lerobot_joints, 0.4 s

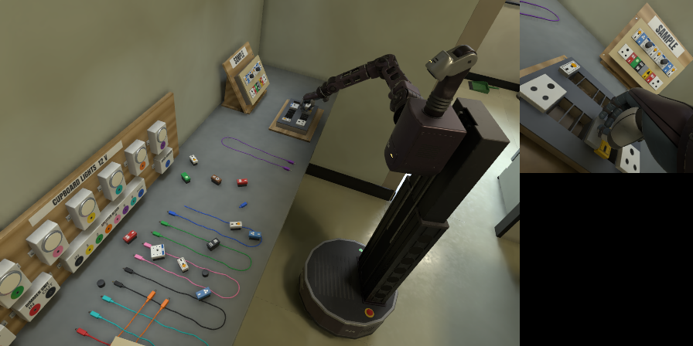R joints 21 93 -60 83 91 -13 11, 385 -559 73, 3 0 -100, 96 -27 3, 6, tips 14 35 101, 20 57 105, 5 50 103, -8 34 52, -17 33 47. Torso joints 742. Base. Camera 571 952 1026, 0 -72 -70, -99 -10 10
{"j1.pos": 20.6, "j2.pos": 92.8, "j3.pos": -60.1, "j4.pos": 82.8, "j5.pos": 91.0, "j6.pos": -13.0, "j7.pos": 10.6, "grip.pos": 8, "thumb_x.pos": 13.7, "thumb_y.pos": 34.8, "thumb_z.pos": 101.0, "index_x.pos": 20.1, "index_y.pos": 57.4, "index_z.pos": 105.5, "middle_x.pos": 5.4, "middle_y.pos": 49.6, "middle_z.pos": 102.8, "ring_x.pos": -8.4, "ring_y.pos": 33.5, "ring_z.pos": 51.5, "little_x.pos": -17.5, "little_y.pos": 33.0, "little_z.pos": 46.7, "t1.pos": 741.5, "forward.pos": 0.0, "left.pos": 0.0, "turn_left.pos": 0.0}

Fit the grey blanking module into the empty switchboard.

{"j1.pos": 20.0, "j2.pos": 90.2, "j3.pos": -60.7, "j4.pos": 80.0, "j5.pos": 92.6, "j6.pos": -12.4, "j7.pos": 7.7, "grip.pos": 3, "thumb_x.pos": 13.4, "thumb_y.pos": 34.4, "thumb_z.pos": 101.5, "index_x.pos": 19.1, "index_y.pos": 49.4, "index_z.pos": 103.6, "middle_x.pos": 5.4, "middle_y.pos": 49.5, "middle_z.pos": 103.1, "ring_x.pos": -8.4, "ring_y.pos": 34.4, "ring_z.pos": 48.4, "little_x.pos": -17.8, "little_y.pos": 34.1, "little_z.pos": 43.7, "t1.pos": 741.0, "forward.pos": 0.0, "left.pos": 0.0, "turn_left.pos": 0.0}
